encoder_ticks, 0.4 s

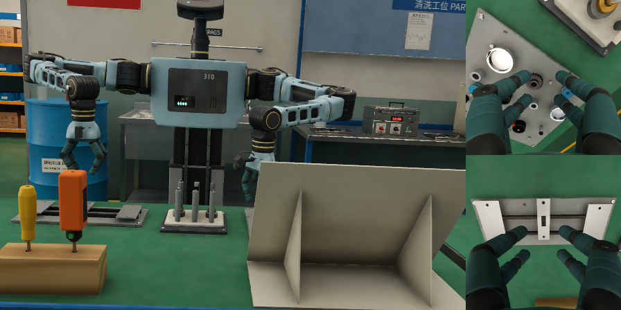R joints 109 76 -114 124 90 -82 -43, 389 -293 126, 0 0 -100, 0 100 0, 39, tips 18 -28 131, 19 27 131, -19 27 131, -19 -27 131. L joints 78 53 -90 112 -100 84 -86, 433 192 71, -1 0 -100, -83 -56 1, 31, tips 18 23 132, 19 -24 132, -19 -23 131, -19 23 131. Torso joints 741. Base. Camera 1563 62 415, -98 4 -19, 4 100 5
3284,2912,748,3461,3075,1113,1564,39,18,-28,131,19,27,131,-19,27,131,-19,-27,131,2933,2653,1029,3320,909,3002,1064,31,18,23,132,19,-24,132,-19,-23,131,-19,23,131,741,0,0,2048

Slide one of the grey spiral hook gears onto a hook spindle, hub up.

3283,2912,748,3460,3075,1112,1564,39,19,-28,131,19,28,131,-19,28,131,-19,-27,131,2901,2691,1014,3303,880,2961,1042,31,18,23,131,19,-24,131,-19,-24,131,-19,24,131,741,0,0,2048
